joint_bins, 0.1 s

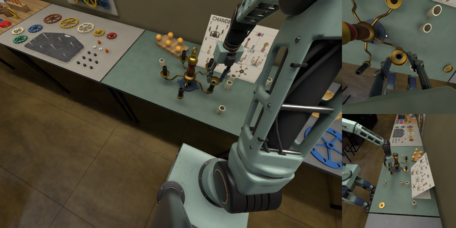R joints -29 26 -15 104 9 51 -19, 486 137 175, -1 1 -100, 48 -88 -1, 57. Torso joints 368. Base. Camera -24 161 682, 40 18 -90, 42 -91 0

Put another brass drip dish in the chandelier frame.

128 129 128 130 128 125 128 94 128 128 128 128
